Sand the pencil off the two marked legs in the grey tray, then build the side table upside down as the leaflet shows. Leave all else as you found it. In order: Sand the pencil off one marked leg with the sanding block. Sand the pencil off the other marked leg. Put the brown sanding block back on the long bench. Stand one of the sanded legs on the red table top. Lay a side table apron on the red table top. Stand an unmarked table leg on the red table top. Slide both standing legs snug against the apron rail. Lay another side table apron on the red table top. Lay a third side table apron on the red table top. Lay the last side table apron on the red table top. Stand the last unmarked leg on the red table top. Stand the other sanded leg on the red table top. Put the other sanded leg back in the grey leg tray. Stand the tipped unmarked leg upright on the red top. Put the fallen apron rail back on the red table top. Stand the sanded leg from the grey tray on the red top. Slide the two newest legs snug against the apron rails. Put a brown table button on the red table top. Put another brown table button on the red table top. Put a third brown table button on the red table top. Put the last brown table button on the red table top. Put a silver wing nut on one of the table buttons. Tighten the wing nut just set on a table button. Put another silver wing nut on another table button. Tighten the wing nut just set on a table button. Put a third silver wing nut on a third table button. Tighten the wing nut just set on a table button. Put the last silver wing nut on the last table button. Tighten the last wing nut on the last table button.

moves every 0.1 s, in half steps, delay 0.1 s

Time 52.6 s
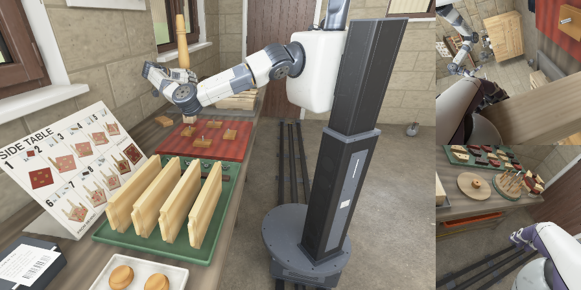C528 R641554626500600500463500593096t515488623i521606624m504606625r487607622l472604602e710553571 L461571559522544587403499525076t515500624i521409626m504409626r488410622l473405607e473564463

hold
Lt500498500l501503501
Ll500500501
hold
hold
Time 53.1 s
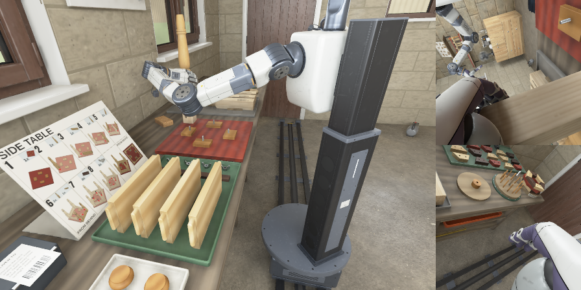C528 R641554626500600500463500593096t515488623i521606624m504606625r487607622l472604602e710553571 L461571559522544587403499525073t515497625i521409626m504409626r488409622l473409608e473564463

hold
hold
L500502500
hold
hold
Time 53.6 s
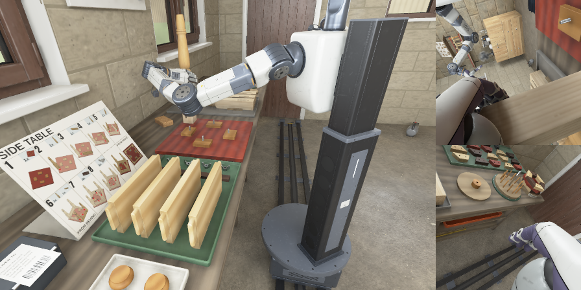C528 R641554626500600500463500593096t515488623i521606624m504606625r487607622l472604602e710553571 L461571559522544587403499525073t515497625i521409626m504409626r488409622l473409609e473564463

hold
L493488478
L488476455
L481462427
L481462413498500499500
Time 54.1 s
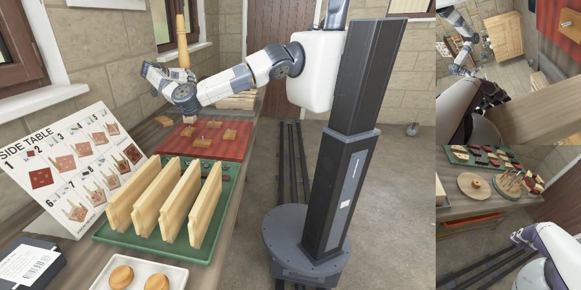C528 R640554626500600500463500593096t515488623i521606624m504606625r487607622l472604602e710553571 L460569555522544587403499525073t515497625i521409626m504409626r488409622l473409609e473562459

L491480410490500497500e498450420
L507500421482500494500e503462431
L517502453480500493500e503480461
L517492483486500492500e501498491
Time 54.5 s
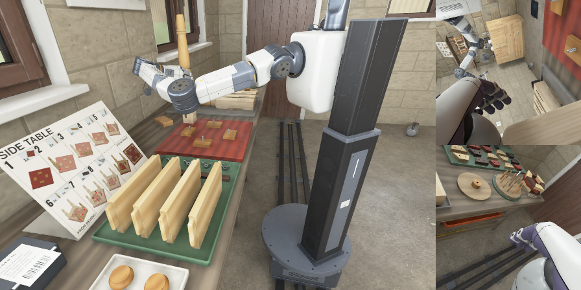C528 R640554626500600500463500593096t515488623i521606624m504606625r487607622l472604602e710553571 L458565539522548585403502524073t515497625i521409626m504409626r488409622l473409609e473554445

L511488498e499504504
L504494501497502498500e499502504
hold
hold
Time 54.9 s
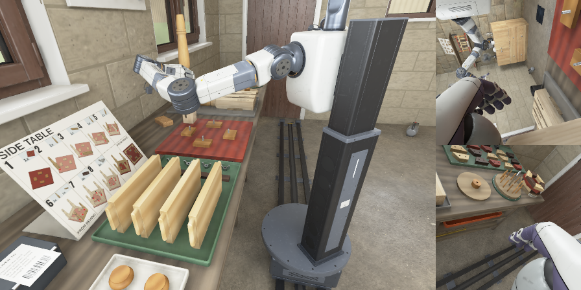C528 R641554626500600500463500593096t515488623i521606624m504606625r487607622l472604602e710553571 L461564536524553581403506524073t515497625i521409626m504409626r488409622l473409609e473554444

hold
Re507486497
Re521468491
Re529454487
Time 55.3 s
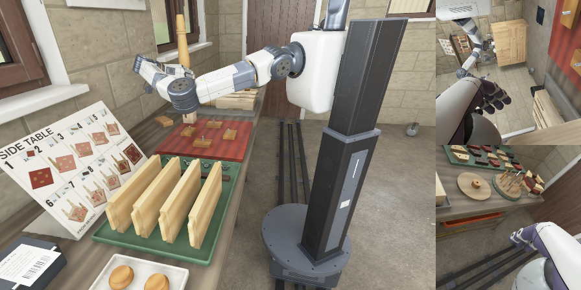C528 R640554626500600500463500593096t515488623i521606624m504606625r487607622l472604602e710552571 L460564536524553581403506525073t515497625i521409626m504409626r488409622l473409609e473554444

Re530450485
Re524450487
Re521452488
Re519456487
